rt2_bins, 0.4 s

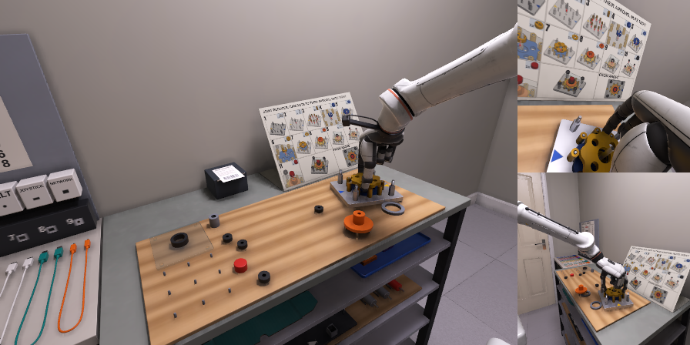R 573 -302 869, 9 5 -99, 60 -80 1, 52, tips 21 16 177, 21 116 178, 9 63 90, -14 60 80, -31 60 72. Base. Camera 187 414 1257, 71 -56 -42, -65 -76 -8

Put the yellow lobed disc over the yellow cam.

0 128 128 122 128 128 128 185 128 128 128 128 128 128 128 128 128 128 128 128 128 128 128 128 128 128
